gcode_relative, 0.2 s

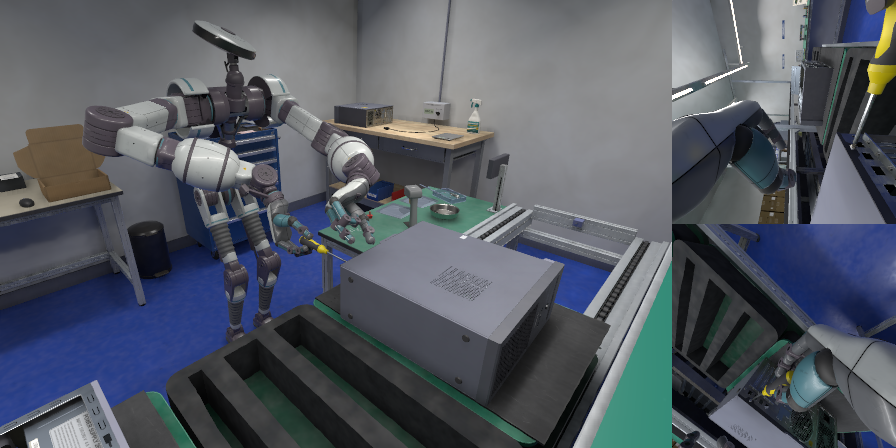R 842 -250 1016, 99 12 -6, -4 -14 -99, 14, tips 21 40 153, 34 73 154, 8 75 154. L 1054 -261 1109, 83 -28 -48, 13 94 -32, 24, tips 21 -27 153, 22 -89 155, 9 -54 93. Base. Camera 1582 -840 1496, -66 63 -41, 69 72 -1

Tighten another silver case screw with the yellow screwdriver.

T1 G91 G1 X-0.7 Y-0.3 Z-0.4 A5.6 B0.1 C0.0 S0.6
T2 G91 G1 X0.0 Y0.0 Z0.0 A0.0 B0.0 C0.0 S23.7
